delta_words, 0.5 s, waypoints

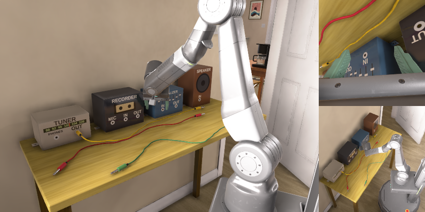R -9 361 1029, 3 83 56, -100 -1 7, 80. Camera 446, 0 33 94, 100 -1 0

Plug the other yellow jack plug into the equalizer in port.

R right 166 down 1 away 115 cw 25
